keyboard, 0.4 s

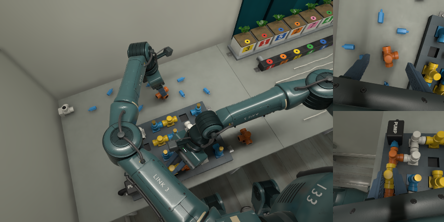R -23 704 139, -50 78 -38, -62 -1 78, 20. L -71 706 458, 20 98 8, 36 0 -93, 80. Base. Camera 798, -6 90 44, 100 6 0

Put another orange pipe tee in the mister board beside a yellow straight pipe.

R> f5 w1 l1 x3 L> d2 f23 w1 x39
